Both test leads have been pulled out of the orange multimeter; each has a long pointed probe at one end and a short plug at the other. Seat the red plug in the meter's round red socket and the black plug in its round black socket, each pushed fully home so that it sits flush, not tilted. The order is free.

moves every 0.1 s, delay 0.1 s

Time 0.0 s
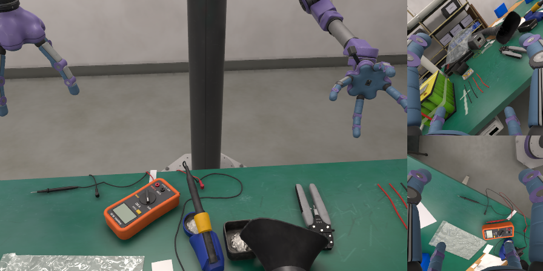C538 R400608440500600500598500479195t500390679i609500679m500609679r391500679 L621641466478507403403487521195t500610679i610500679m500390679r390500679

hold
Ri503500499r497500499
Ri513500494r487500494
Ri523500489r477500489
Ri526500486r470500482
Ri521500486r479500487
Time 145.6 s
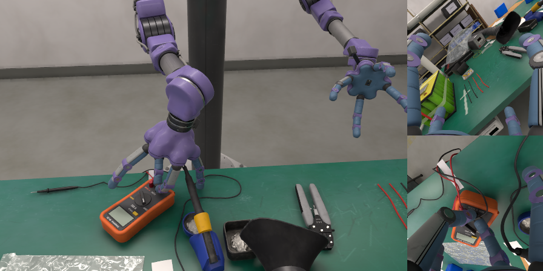C538 R474665412469595490532500405002t500490678i615500678m500511678r385500677 L621641466478507403403487521195t500610679i610500679m500390679r390500679

R500502500t500516490i501500499m500478485
Rt500518488m500475483r500500499
Rt500519487m500472481r500500499
hold
hold
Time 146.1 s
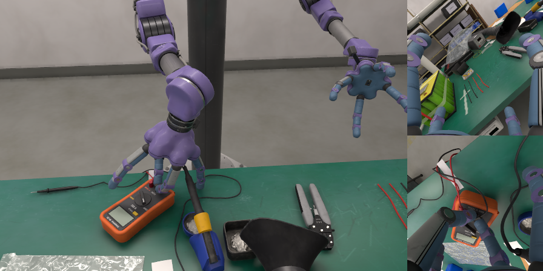C538 R474665412469595489532500405001t500490677i615500677m500511678r385500677 L621641466478507403403487521195t500610679i610500679m500390679r390500679

R500500500m501473480
R501499500
hold
Rt500514491i499500501m500480487r501500501
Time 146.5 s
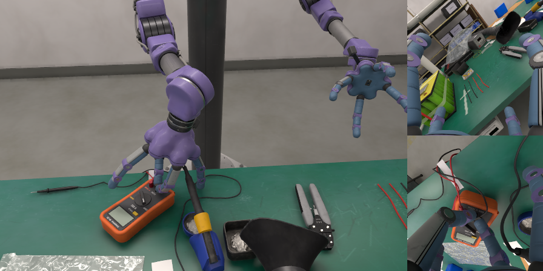C538 R474665412469595490532500405001t500490677i615500677m500510677r385500677 L621641466478507403403487521195t500610679i610500679m500390679r390500679

R500500500t500508495i498500501m500488493r502500501
Ri499500501m500489494r501500501
hold
R501501501i501500500r499500500
R501501500
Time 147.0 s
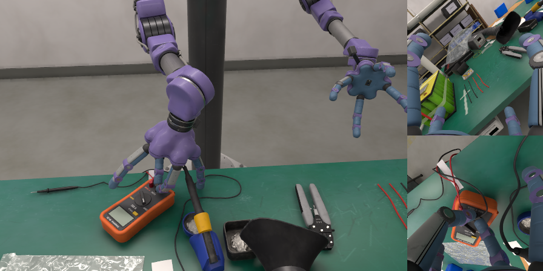C538 R474665412469595490532500405002t500489678i615500678m500511678r385500678 L621641466478507403403487521195t500610679i610500679m500390679r390500679

hold
R499500499
hold
Rm500488493
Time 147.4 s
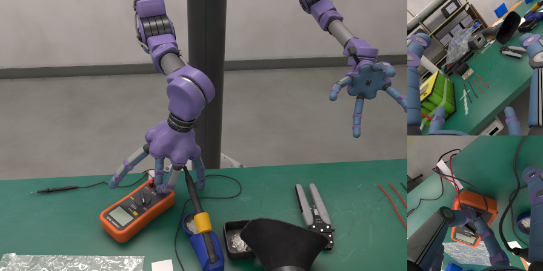C538 R474664412469595490532500405002t500489678i615500678m500511678r385500678 L621641466478507403403487521195t500610679i610500679m500390679r390500679

R499501500
hold
R499501501
R500501501t500510494m500485491
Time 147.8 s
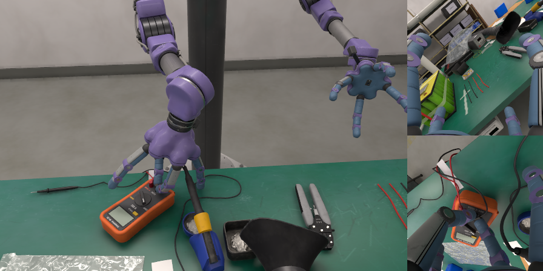C538 R474665412469595489532500405002t500489678i615500678m500511678r385500678 L621641466478507403403487521195t500610679i610500679m500390679r390500679

R501501501t500513492m500482488
Rt500515491m501479486
R501500500t500513492m501481488
R501500500t500508495i499500500m501489493r501500500
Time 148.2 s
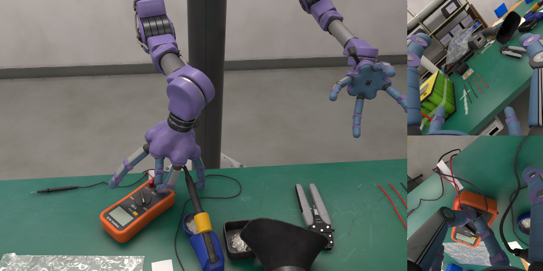C538 R474665412469595490532500405002t500490677i615500678m500511678r385500678 L621641466478507403403487521195t500610679i610500679m500390679r390500679

R501500499
R500500499m500488493
R499500499i501500499r499500500
R498500499
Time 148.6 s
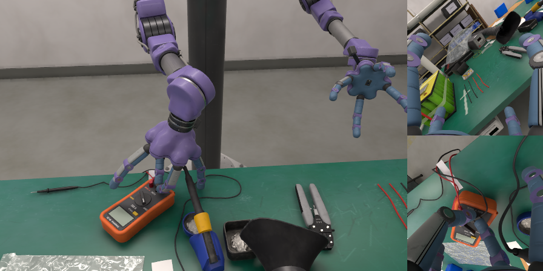C538 R475665412469595490532500405002t500489677i614500678m500511678r386500678 L621641466478507403403487521195t500610679i610500679m500390679r390500679

hold
R499501500
R499501501
R500501502
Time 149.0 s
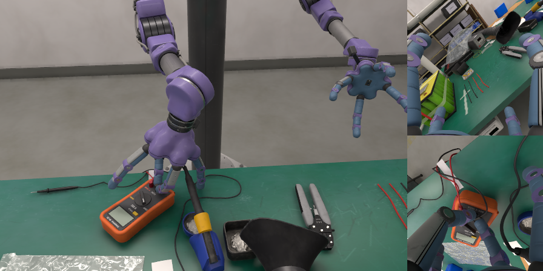C538 R474665412469595489532500405002t500489677i615500677m500511678r385500678 L621641466478507403403487521195t500610679i610500679m500390679r390500679

R501501502t500508496
R502501501
hold
R501500500t500510494m501485491r500500499
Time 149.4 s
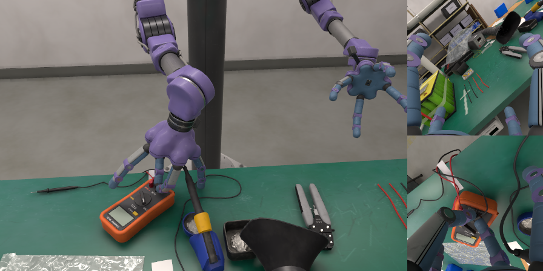C538 R475665412469595489532500405002t500489678i615500677m500511678r385500678 L621641466478507403403487521195t500610679i610500679m500390679r390500679

R501500499t500513492m501482488
R500501499t500511493m501484490
R499501499t500508495i500500501m501488493
R499501500
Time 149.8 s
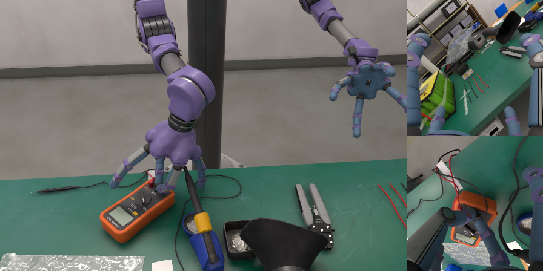C538 R475665412469595490532500405002t500490678i615500677m500511677r385500677 L621641466478507403403487521195t500610679i610500679m500390679r390500679

R499502500t500510494m501485491
Rt500513492m501482489
Rt500515491m501479487
Rt500516489i500500499m501476484
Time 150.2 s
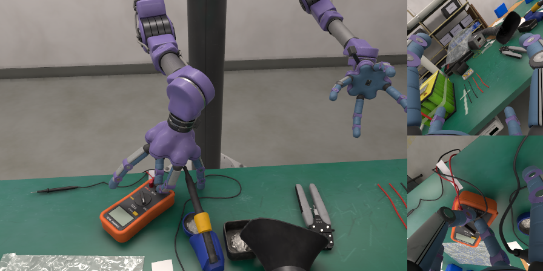C538 R475665412469595489532500405002t500490677i615500678m500511677r385500677 L621641466478507403403487521195t500610679i610500679m500390679r390500679

Rt500518488m501474482
Rt500519487m501472480
R500501500
R500500499
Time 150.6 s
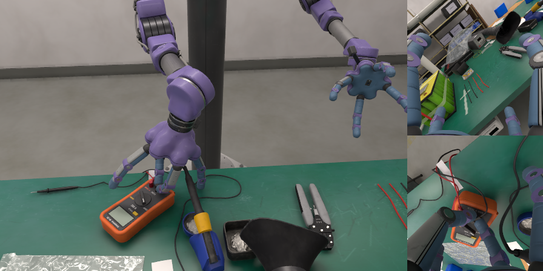C538 R475665412469595490532500405001t500490677i615500677m500511677r385500677 L621641466478507403403487521195t500610679i610500679m500390679r390500679

hold
Rt500516489m500476483r500500501
Rt500511494i498500501m500484490r502500501
R499500500t500508496m500488493
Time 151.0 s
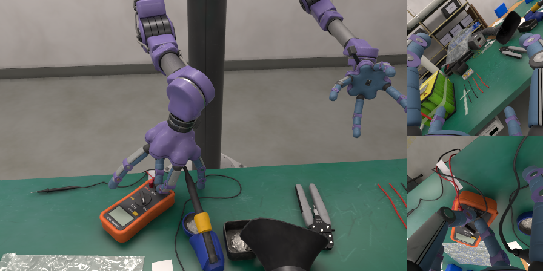C538 R475665412469595490532500405001t500490677i615500677m500511677r385500677 L621641466478507403403487521195t500610679i610500679m500390679r390500679

Rt500509495i499500501m501487492r501500500
Rt500508495m501489494
R499501499i501500500r499500500
Rr499500500
